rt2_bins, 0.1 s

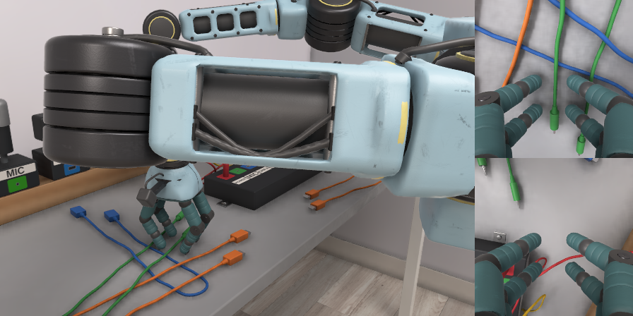R 597 -55 111, 0 0 -100, 100 9 0, 25, tips 19 -20 131, 19 21 131, -19 21 131, -19 -21 131. L 471 88 16, 2 -8 -100, 99 16 0, 25, tips 19 21 131, 19 -20 131, -19 -21 131, -19 21 131. Base. Camera 74 603 369, 46 -83 -32, -87 -49 0

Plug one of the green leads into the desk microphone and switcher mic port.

0 128 128 128 128 128 128 198 128 128 128 128 128 128 128 128 128 128 128 128 128 128 128 128 128 128 206 128 121 127 128 128 128 128 128 128 128 128 128 128 128 128
